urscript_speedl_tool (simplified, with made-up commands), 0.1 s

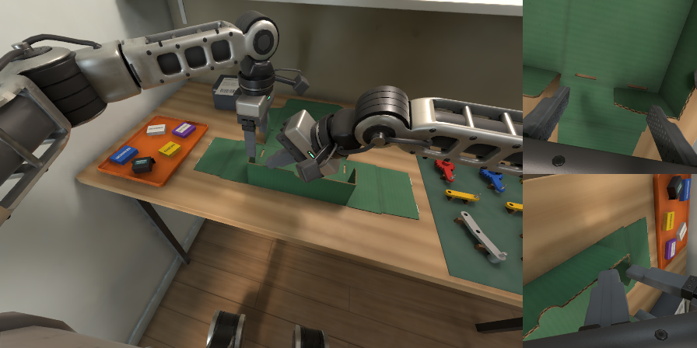R 23 300 299, -62 71 33, -69 -69 20, 0. L -9 312 388, 0 100 -2, -28 -2 -96, 85. Base. Head 9 49. Camera 391, 0 75 66, 100 0 0

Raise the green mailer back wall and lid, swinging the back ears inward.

right: speedl(in_tool([0.006, -0.018, 0.017, 0.00, 0.00, 0.00]), a=5)
right: rq_move(255)
left: speedl(in_tool([-0.006, -0.019, -0.100, 0.00, 0.00, 0.00]), a=5)
left: rq_move(59)
set_base([0.000, 0.000, 0.00])
set_head([0.00, 0.00])
